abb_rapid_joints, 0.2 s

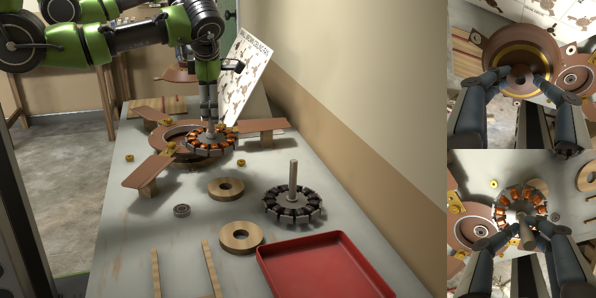R joints -5 -1 99 34 -85 109, 470 -136 177, -1 -7 -100, -24 -97 7, 0, tips 0 -9 144, 12 12 147, -12 1 143. L joints 13 1 103 39 -102 97, 471 250 217, -1 4 -100, 20 -98 -4, 33, tips 0 25 145, 12 -24 147, -12 -25 146. Torso joints 833. Base. Camera 312 -995 526, 19 87 -45, 97 -23 -4
T_ROB_R: MoveAbsJ [-4.8,-1.4,98.9,33.9,-84.8,109.3], vmax, fine, tool0;
T_ROB_R: g_MoveTo 0.0;
T_ROB_R: Set_thumb [0.0,-9.2,143.8];
T_ROB_R: Set_index [11.5,12.3,147.0];
T_ROB_R: Set_middle [-11.5,1.0,143.1];
T_ROB_L: MoveAbsJ [13.4,1.0,102.6,38.7,-101.8,96.7], vmax, fine, tool0;
T_ROB_L: g_MoveTo 32.8;
T_ROB_L: Set_thumb [0.0,25.4,144.9];
T_ROB_L: Set_index [11.5,-24.1,146.5];
T_ROB_L: Set_middle [-11.5,-25.0,145.9];
Set_torso [832.7];
Set_base [0.0,0.0,0.0];

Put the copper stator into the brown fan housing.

T_ROB_R: MoveAbsJ [-15.6,-1.5,104.5,29.7,-84.1,121.1], vmax, fine, tool0;
T_ROB_R: Set_thumb [0.0,16.7,127.5];
T_ROB_R: Set_index [11.5,-15.8,131.9];
T_ROB_R: Set_middle [-11.5,-10.0,137.6];
T_ROB_L: MoveAbsJ [13.5,0.9,102.8,38.7,-101.9,96.7], vmax, fine, tool0;
T_ROB_L: g_MoveTo 17.9;
T_ROB_L: Set_thumb [0.0,-4.5,132.0];
T_ROB_L: Set_index [11.5,1.8,136.7];
T_ROB_L: Set_middle [-11.5,0.1,135.9];
Set_base [-0.1,-0.1,0.0];
